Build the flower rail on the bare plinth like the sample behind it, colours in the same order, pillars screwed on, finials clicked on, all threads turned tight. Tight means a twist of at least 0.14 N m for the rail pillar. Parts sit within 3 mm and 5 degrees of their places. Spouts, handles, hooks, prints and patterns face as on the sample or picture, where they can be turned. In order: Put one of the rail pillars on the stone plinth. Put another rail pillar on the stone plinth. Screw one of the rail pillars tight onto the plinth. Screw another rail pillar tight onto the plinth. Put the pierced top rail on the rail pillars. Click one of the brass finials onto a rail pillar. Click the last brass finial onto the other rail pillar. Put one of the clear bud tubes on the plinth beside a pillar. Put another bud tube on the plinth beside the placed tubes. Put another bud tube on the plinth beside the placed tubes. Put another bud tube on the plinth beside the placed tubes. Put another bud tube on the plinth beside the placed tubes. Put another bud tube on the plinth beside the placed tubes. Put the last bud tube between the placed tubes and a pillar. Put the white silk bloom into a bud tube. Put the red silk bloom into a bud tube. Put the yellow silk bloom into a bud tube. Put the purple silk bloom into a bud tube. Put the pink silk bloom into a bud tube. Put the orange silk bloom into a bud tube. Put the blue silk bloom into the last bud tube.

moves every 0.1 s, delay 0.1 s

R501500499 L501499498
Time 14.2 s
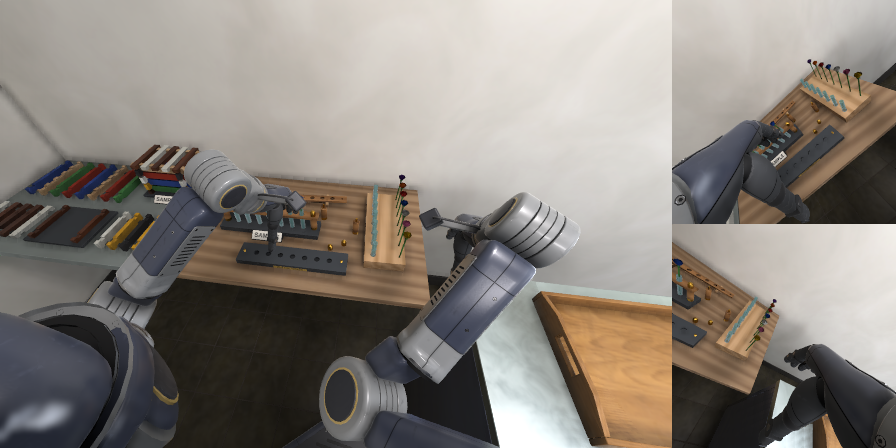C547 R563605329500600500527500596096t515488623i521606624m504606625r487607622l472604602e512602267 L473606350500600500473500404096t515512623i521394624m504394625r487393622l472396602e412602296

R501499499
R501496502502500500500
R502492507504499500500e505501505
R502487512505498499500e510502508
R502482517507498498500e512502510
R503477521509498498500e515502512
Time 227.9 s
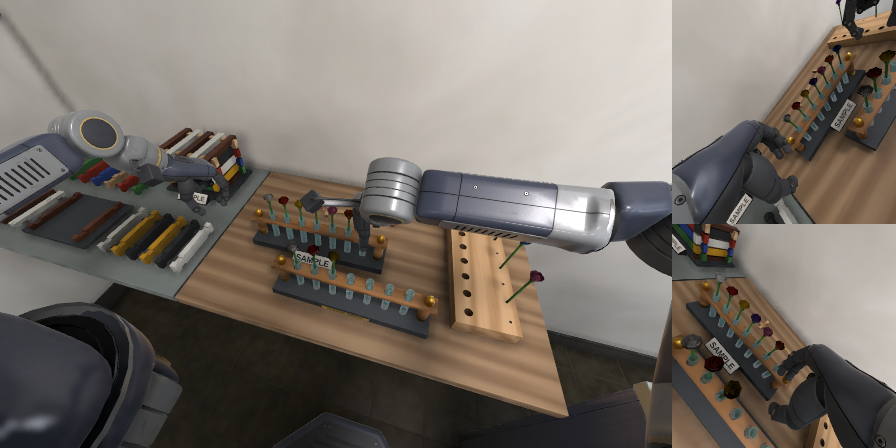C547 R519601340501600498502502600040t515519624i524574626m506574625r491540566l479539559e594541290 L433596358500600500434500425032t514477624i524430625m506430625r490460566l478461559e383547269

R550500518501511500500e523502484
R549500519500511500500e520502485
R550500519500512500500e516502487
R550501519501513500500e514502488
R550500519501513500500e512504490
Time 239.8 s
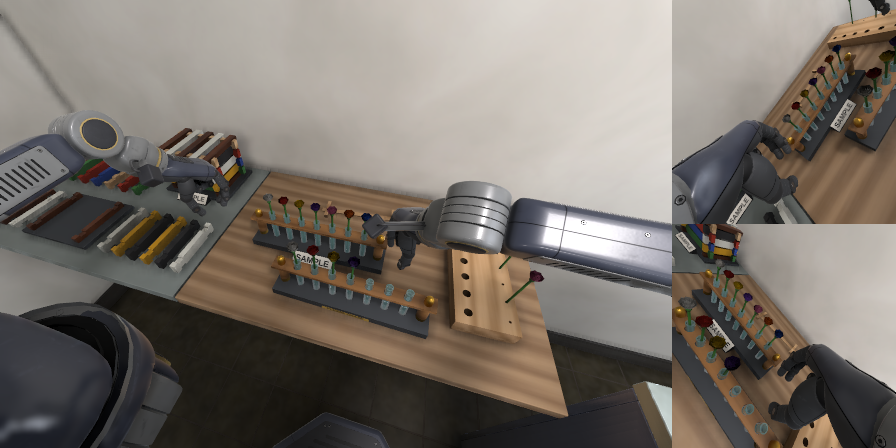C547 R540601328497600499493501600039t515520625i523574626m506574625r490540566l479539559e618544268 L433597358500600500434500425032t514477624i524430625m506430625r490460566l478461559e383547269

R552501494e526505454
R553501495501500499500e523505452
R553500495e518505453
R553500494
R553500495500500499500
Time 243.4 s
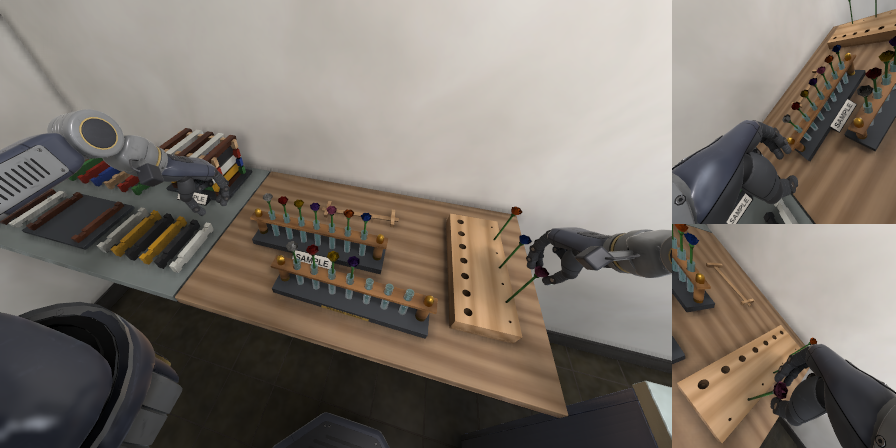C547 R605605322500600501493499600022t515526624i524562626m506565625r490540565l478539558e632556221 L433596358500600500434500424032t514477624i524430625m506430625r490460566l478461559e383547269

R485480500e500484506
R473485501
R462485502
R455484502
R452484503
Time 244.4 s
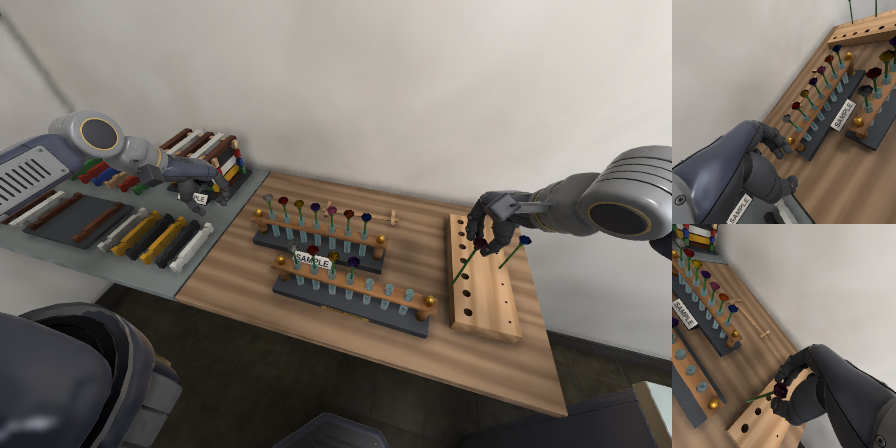C547 R563587326500600500493500600022t515527624i524562626m506564625r490540565l478539558e627546251 L433597358500600500434500424032t514477624i524430625m506430625r490460566l478461559e383547269

R451484501
R451486500
R450488500
R450491499e466481538
R455495498e467482531
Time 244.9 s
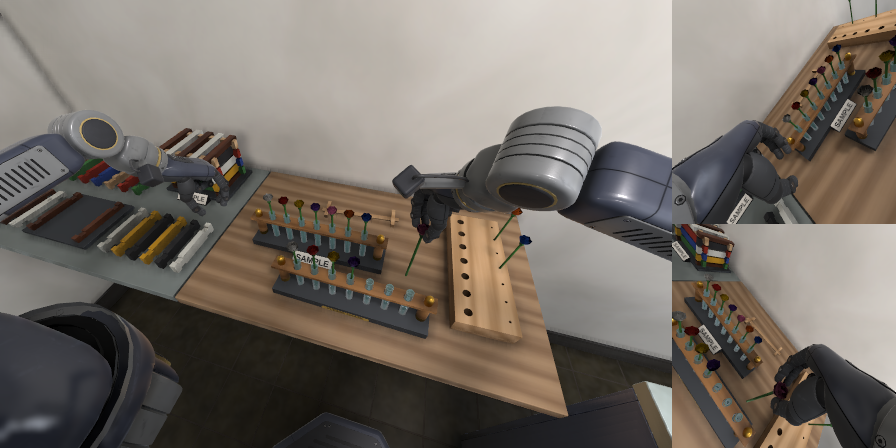C547 R536580326500600500493500600022t515527624i524562626m506564625r490540565l478539558e612538274 L433597358500600500434500424032t514477624i524430625m506430625r490460566l478461559e383547269

R462498497
R472501497
R482503497
R492502498
hold
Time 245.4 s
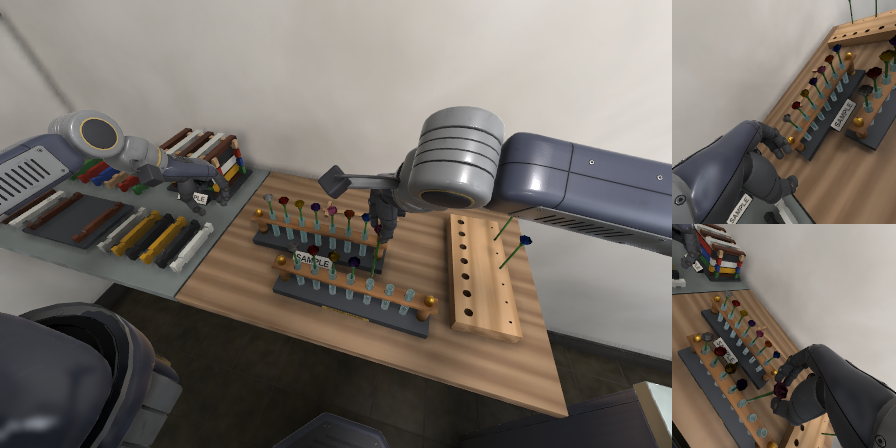C547 R522580326500600500493500600022t515527624i524562626m506564625r490540565l478539558e601535283 L433597358500600500434500424032t514477624i524430625m506430625r490460566l478461559e383547269

hold
hold
hold
R500502498
R500504498500500499500
R500505498
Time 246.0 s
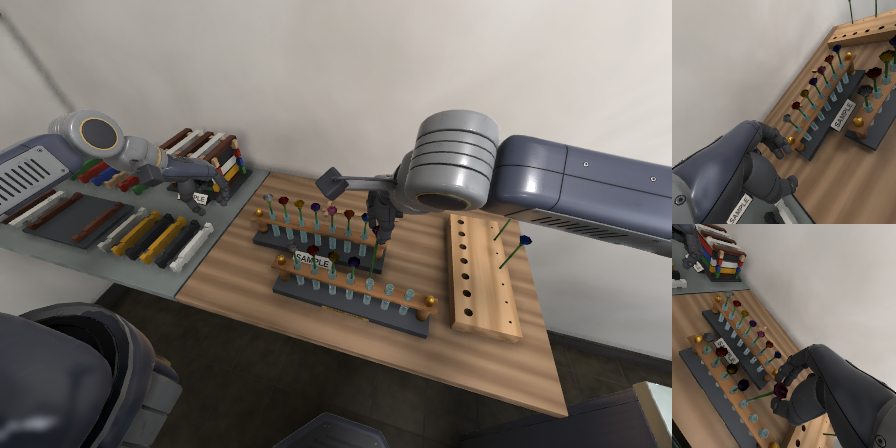C547 R522581325501600500493500600022t515527624i524562626m506564625r490540565l478539558e601535284 L433597358500600500434500424032t514477624i524430625m506430625r490460566l478461559e383547269

R500506498500500499500
R501507499
R501507499
R501509498
R501513498
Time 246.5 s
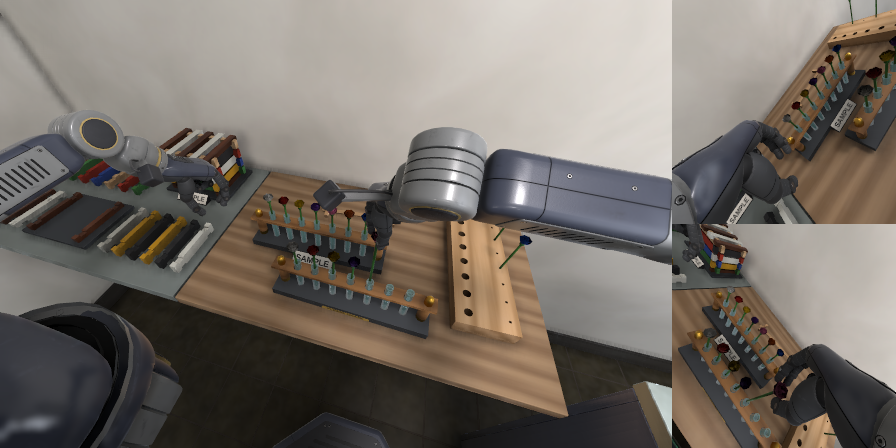C547 R522586325502600500493500600022t515527624i524562626m506564625r490540565l478539558e601537284 L433597358500600500434500424032t514477624i524430625m506430625r490460566l478461559e383547269

R501519499e500507502
R501524500499500500500e499508503
R501528500e499513504
R501530501499500500500e500516504
R501529501499500500500e499515504
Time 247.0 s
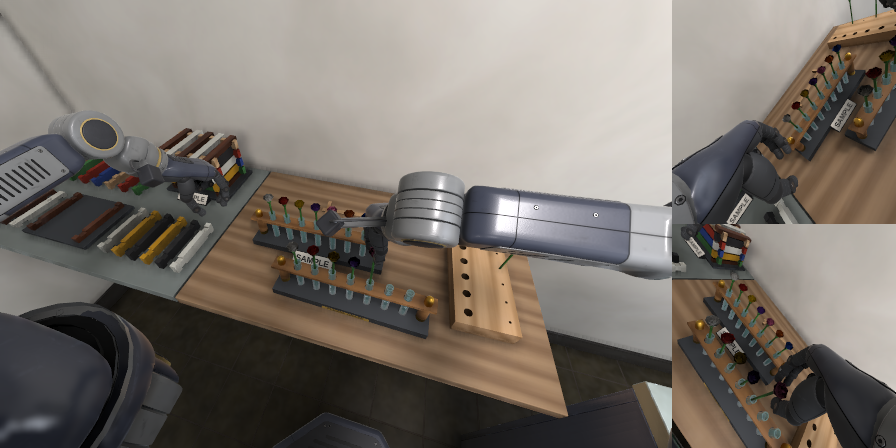C547 R522599326502600498493502600022t515527624i524562626m506564625r490540565l478539558e601543286 L433597358500600500434500425032t514477624i524430625m506430625r490460566l478461559e383547269

R501524500499500501500e499514503
R501518500e499511502
R501513499499500500500
R501508499
R500504499
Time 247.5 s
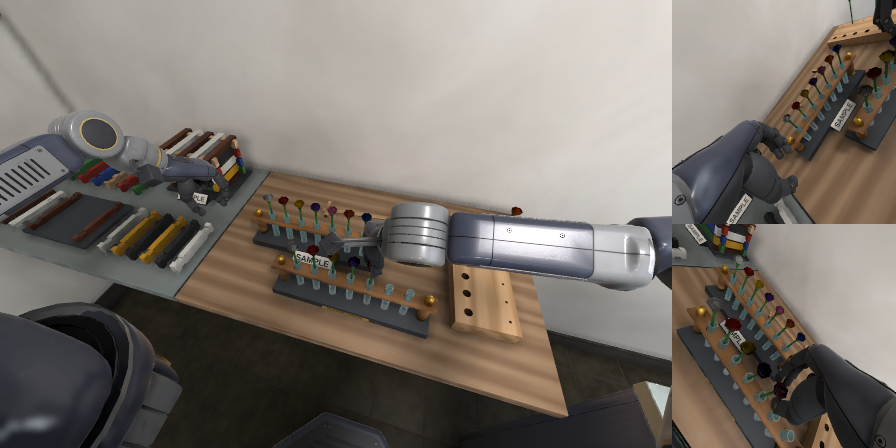C547 R522609326502600496493504600022t515527624i524562626m506564625r490540565l478539558e601548287 L433597358500600500434500425032t514477624i524430625m506430625r490460566l478461559e383547269

hold
R501500499
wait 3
Rt501502500
Rt500501500i500499500
Rt500499500i500501500m500501500
Rt500498500i500503500m500503500
Rt500497500i500504500m500504500
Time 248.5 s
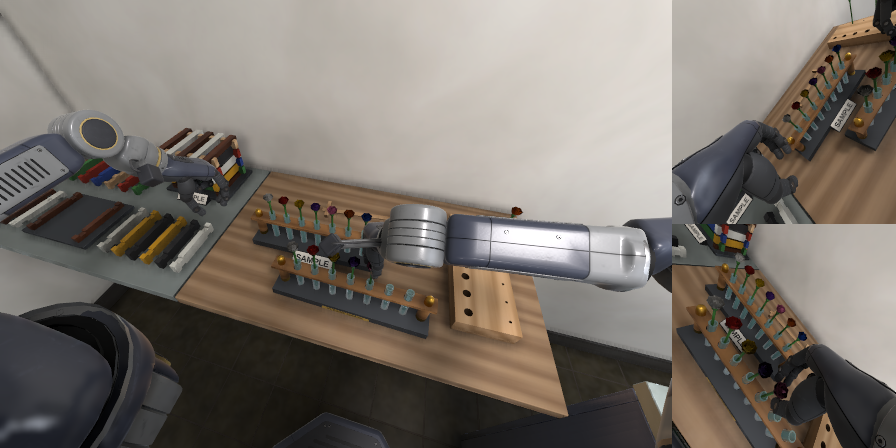C547 R522609326502600496493504600022t515526625i524562626m506564625r490540565l478539558e601548287 L433597358500600500434500424032t514477624i524430625m506430625r490460566l478461559e383547269

Rt500496500i500505500m500505500
Rt500493500i500511500m500508500r500500501l500500501
Rt500495500
hold
hold
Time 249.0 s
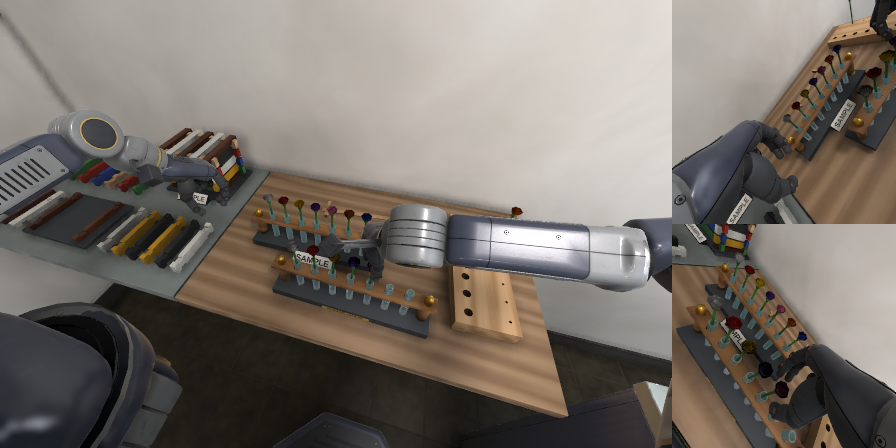C547 R522609326502600496493504600039t514519625i524573626m506574625r490540565l478539559e601549287 L433597358500600500434500425032t514477624i524430625m506430625r490460566l478461559e383547269

Ri499500499
Rl501500500
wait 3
R501498499
R501496499
R500488499
R501481499
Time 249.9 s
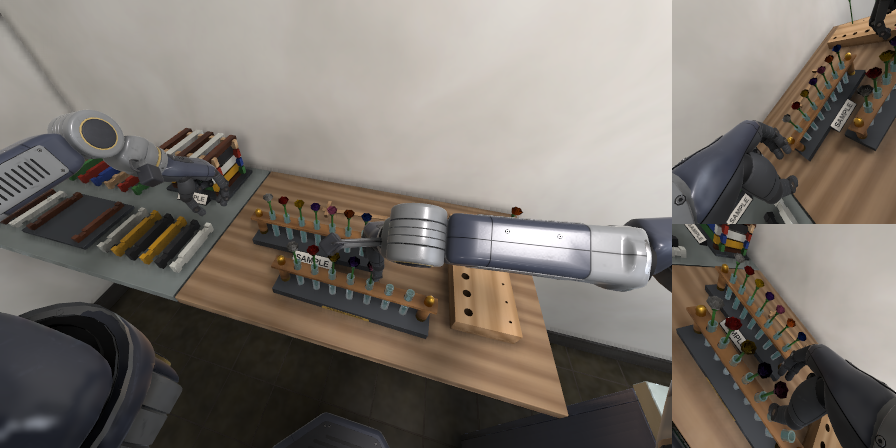C547 R522608326502600496493504600042t514518625i523575625m506575625r490540566l479539559e601548287 L433597358500600500434500425032t514477624i524430625m506430625r490460566l478461559e383547269

R506481500
R513485504e510492491
R525491509e519495484
R536496513t501501500i500501500e526501478
R544500517t501502500m500499500e529506474
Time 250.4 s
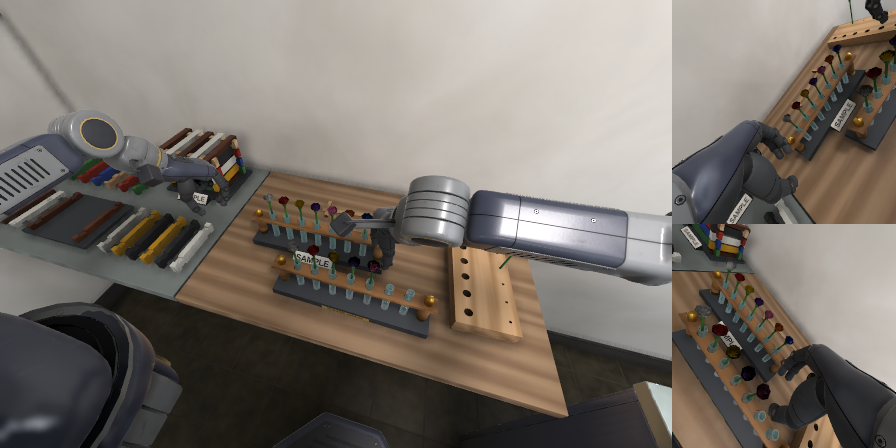C547 R530601330502600496493504600042t514518625i523575625m506575625r490540566l479539559e609545280 L433597358500600500434500424032t514477624i524430625m506430625r490460566l478461559e383547269

R548501519501500500500i500499500e526506473
R549501520t500501500
R549501520
R548500521501500501500
R549500521e513506480
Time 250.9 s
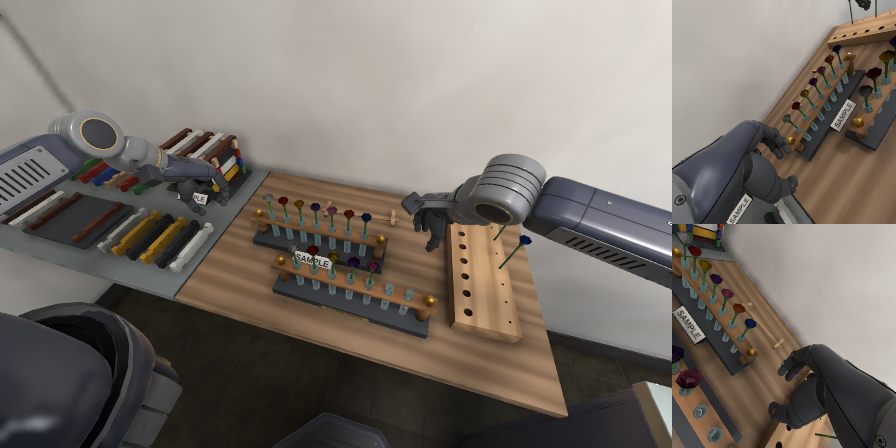C547 R555601341501600497493503600039t515520625i523574625m506574625r490540566l479539559e620550266 L433597358500600500434500425032t514477624i524430625m506430625r490460566l478461559e383547269

R549500521
R548500520501500500500
R548500520
R549500521501500500500e503507495
R548500521
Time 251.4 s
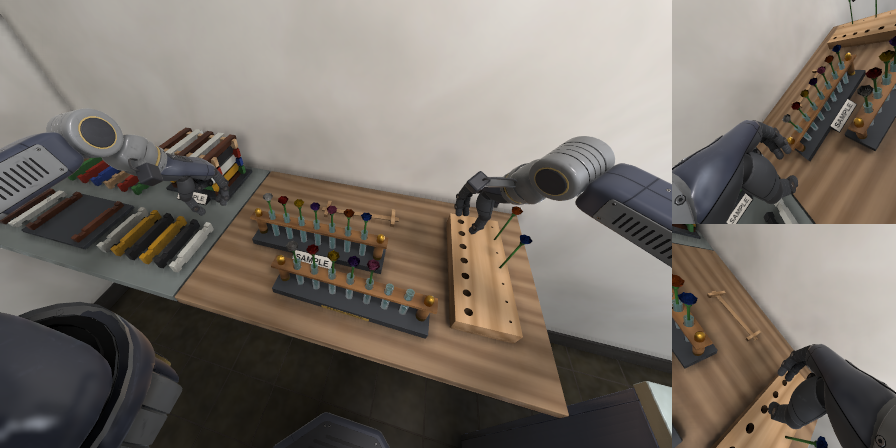C547 R579601352500600498493502600039t515520625i523574625m506574625r490540566l479539559e624553260 L433596358500600500434500424032t514477624i524430625m506430625r490460566l478461559e383547269

R548499521501500500500
R547499521
R547499520
R543499518501500499500e494503511
R537499516
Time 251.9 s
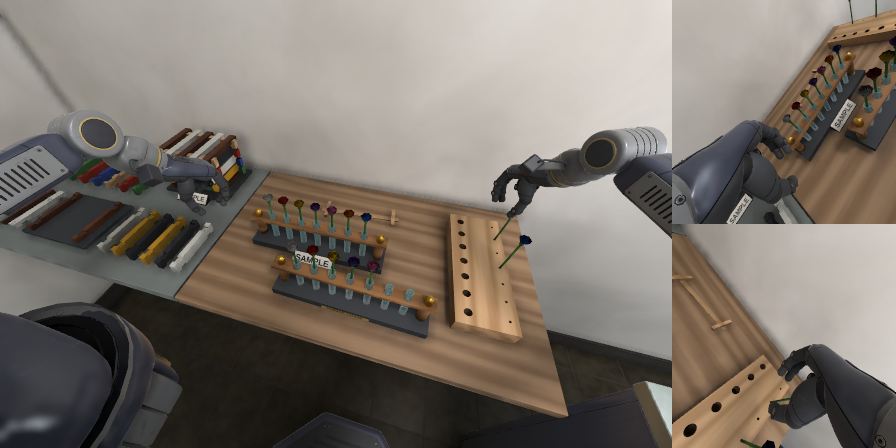C547 R605601364499600499493501600039t515520625i523574625m506574625r490540566l479539559e623558262 L433596358500600500434500424032t514477624i524430625m506430625r490460566l478461559e383547269

R528499512
R519500508501500500500
R510500503
hold
hold
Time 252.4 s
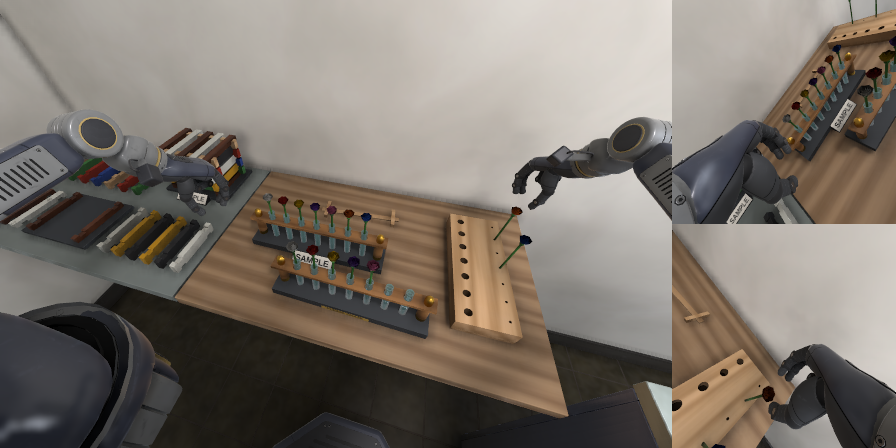C547 R618601371500600500493500600039t515520625i523574625m506574625r490540566l479539559e620558267 L433596358500600500434500425032t514477624i524430625m506430625r490460566l478461559e383547269

hold
hold
R500504499
R500508500
R500513499
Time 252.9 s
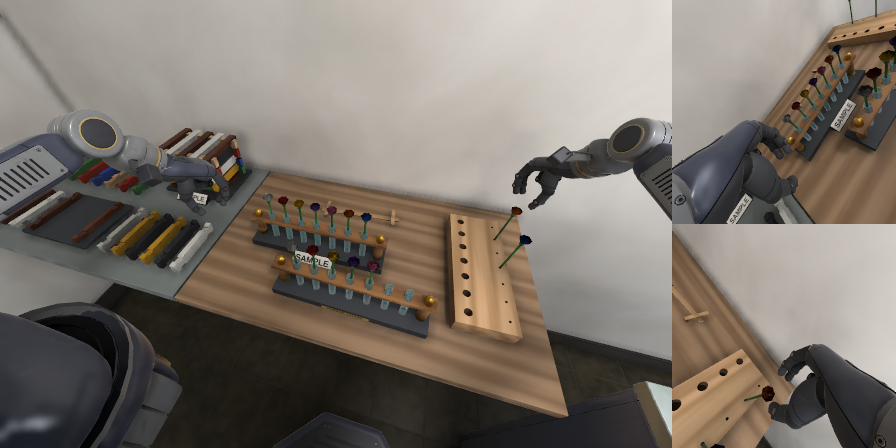C547 R619603371500600500493500600039t515520625i523574625m506574625r490540566l479539559e620560267 L433596358500600500434500425032t514477624i524430625m506430625r490460566l478461559e383547269

R501516499
R501517499
R500514499t500505500i500497500m500496500
R500510499i500496500m500495500
R500507498t500505500i500496500m500495500e500500499
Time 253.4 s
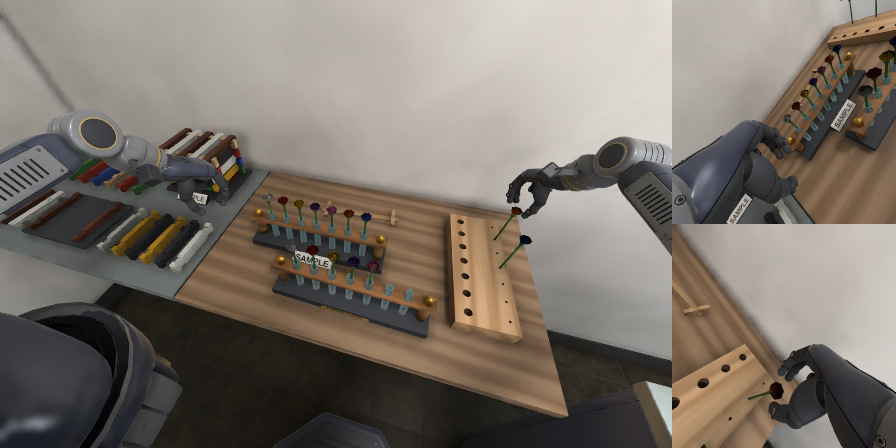C547 R619611371500600500493500600035t515522625i523572625m506572625r490540566l479539559e620564267 L433596358500600500434500424032t514477624i524430625m506430625r490460566l478461559e383547269

Rt500505500i500496500m500495500e500498499
Rt500505500i500496500m500495500
Rt500505500i500496500m500495500
Rt500500499i500496500m500498500
Rt500502499i500501500m500500499
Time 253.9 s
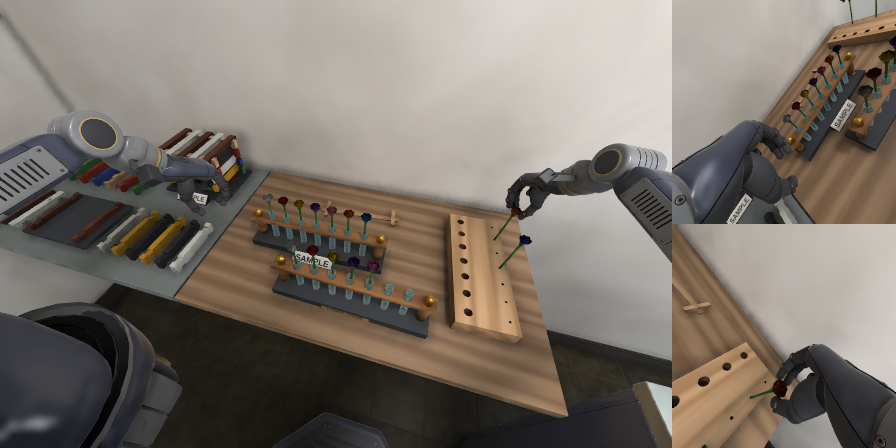C547 R619612371500600500493500600024t515528625i523567625m506565626r490540566l479539559e620564267 L433597358500600500434500424032t514477624i524430625m506430625r490460566l478461559e383547269

Rr500500499
R500498499l500500499
R500489499
R500479499m500499500
R498475498
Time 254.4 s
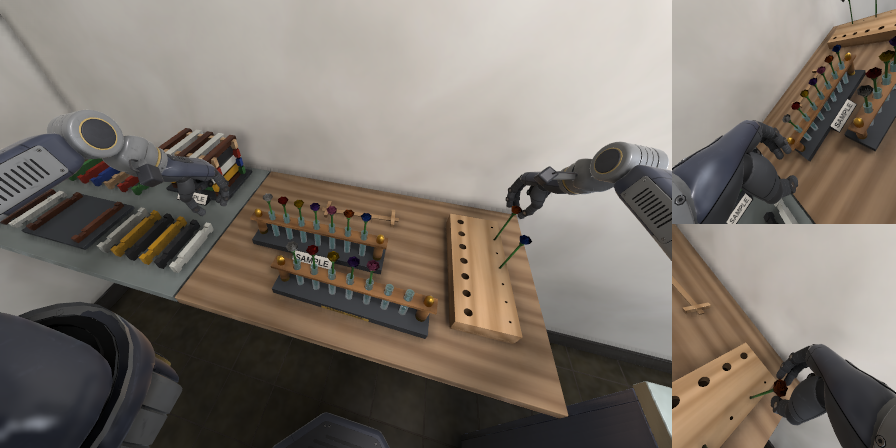C547 R619609371500600500493500600024t515528624i523568625m506566625r490540565l479539558e620562267 L433597358500600500434500425032t514477624i524430625m506430625r490460566l478461559e383547269

R494475496
R485478491
R474482486
R465485480e508487485
R459485476e508485484
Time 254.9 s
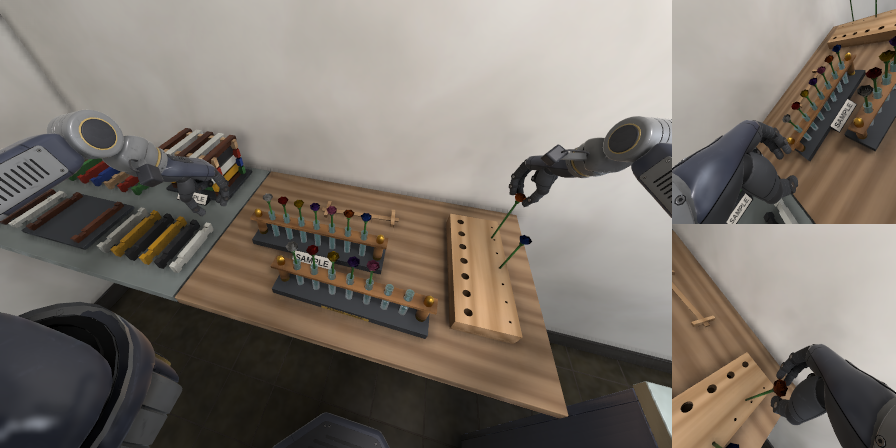C547 R610598367500600500493500600024t515528624i523568625m506566625r490540565l479539558e623555262 L433597358500600500434500425032t514477624i524430625m506430625r490460566l478461559e383547269

R457486474t500501500e506487487
R456487474e504486489
R456488473
R456487473
R456488473
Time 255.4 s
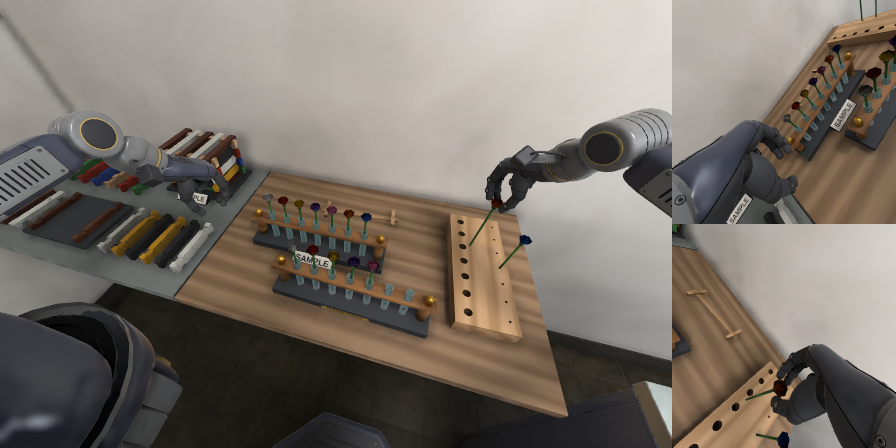C547 R589591354500600500493500600024t515528624i523568625m506566625r490540565l479539558e625549257 L433597358500600500434500425032t514477624i524430625m506430625r490460566l478461559e383547269

R456489473e497484501
R456489473e496491506
R456489473e494499512
R456489474
R456489474e489497519
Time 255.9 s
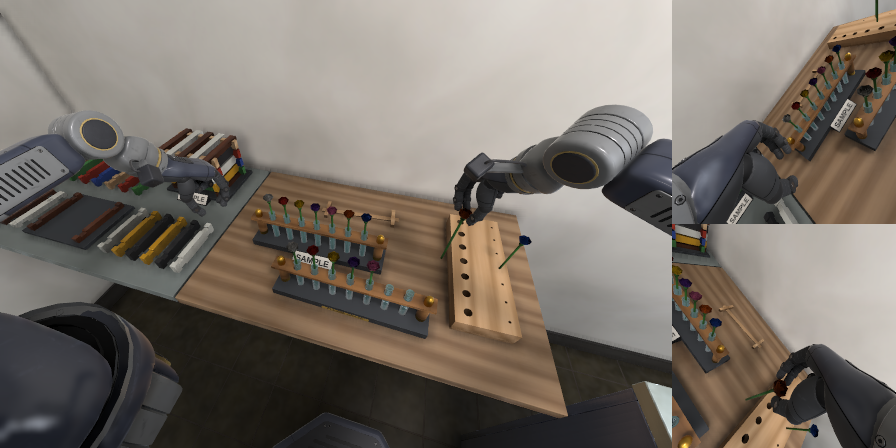C547 R565586340500600500493500600024t515528624i523568625m506566625r490540565l479539558e624544259 L433597358500600500434500424032t514477624i524430625m506430625r490460566l478461559e383547269

R455489474e486500524
R456490474
R460491477
R465494480
R473498485
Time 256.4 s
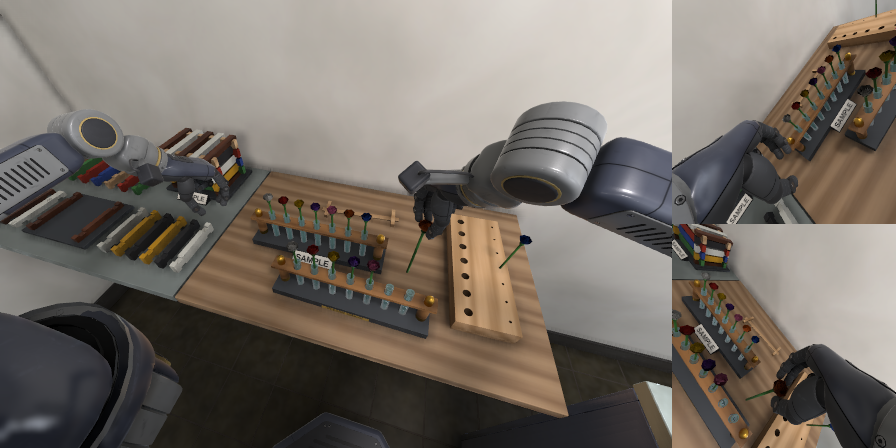C547 R541580327500600500493500600024t515528624i523568625m506566625r490540565l479539558e616540270 L433596358500600500434500425032t514477624i524430625m506430625r490460566l478461559e383547269

R483502490
R493503495
hold
hold
hold
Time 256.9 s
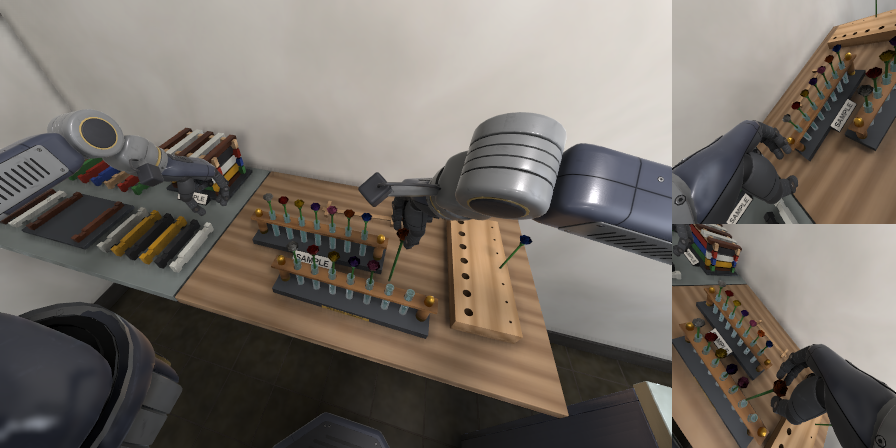C547 R532580322500600500493500600024t515528624i523568625m506566625r490540565l479539558e611538276 L433596358500600500434500424032t514477624i524430625m506430625r490460566l478461559e383547269

R500499498
hold
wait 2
R501501498500500499500
R501503498
R501506498500500498500e499498501
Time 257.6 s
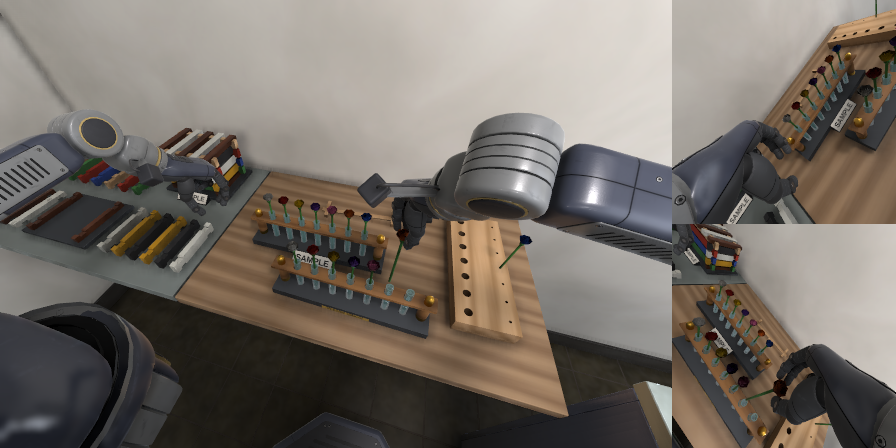C547 R532581322501600499493501600024t515528624i523568625m506566625r490540565l479539558e610538276 L433596358500600500434500424032t514477624i524430625m506430625r490460566l478461559e383547269

R501507497e498498501
R501507498e499501501
R501507499
R501509498
R501513498
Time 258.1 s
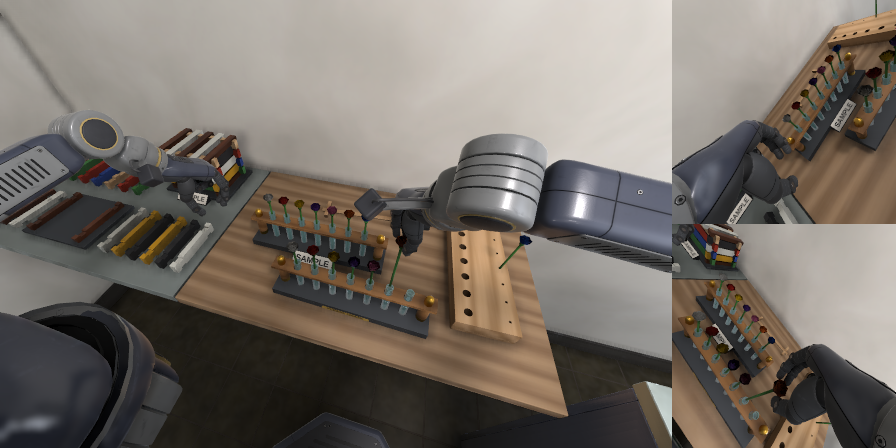C547 R533585322503600499493501600024t515528624i523568625m506566625r490540565l479539558e610538276 L433597358500600500434500424032t514477624i524430625m506430625r490460566l478461559e383547269

R501519499500500500500
R500525500
R500528500499500500500e499511504
R501530500498500500500e498512504
R501528500e501513503
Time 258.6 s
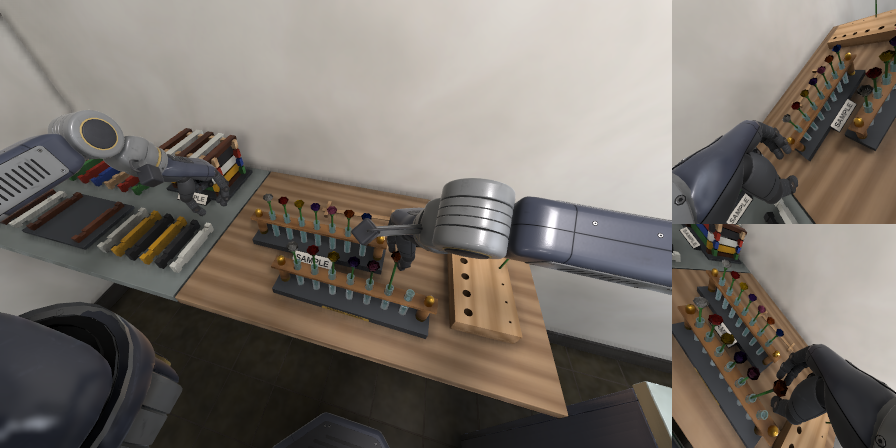C547 R533599322503600497493503600024t515528624i523568625m506566625r490540565l479539558e610545278 L433597358500600500434500425032t514477624i524430625m506430625r490460566l478461559e383547269

R501525500499500500500e500513503
R501519500
R501513500
R500507500500500500500
R500504499
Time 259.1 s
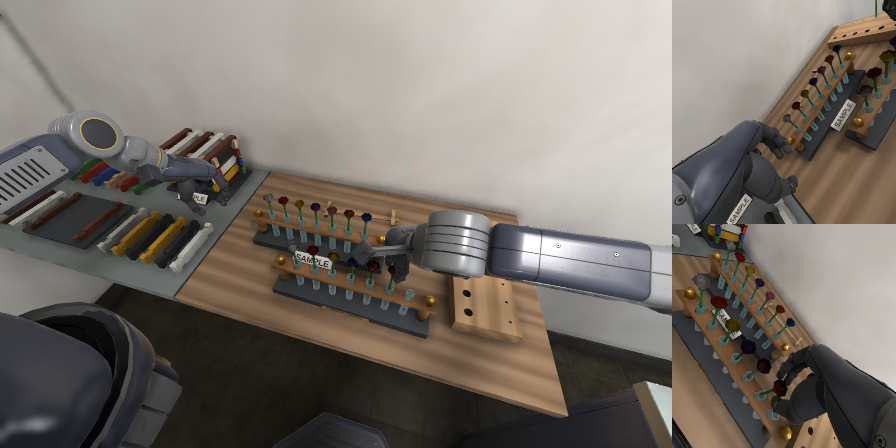C547 R533609323503600496493504600024t515528624i523568625m506566625r490540565l479539558e610550279 L433597358500600500434500425032t514477624i524430625m506430625r490460566l478461559e383547269

hold
hold
Rm500499500
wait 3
Rt500501500m500500499
Rt500498500i500502500m500502500
Rt500497500i500503500m500503500
Rt500495500i500505500m500504500
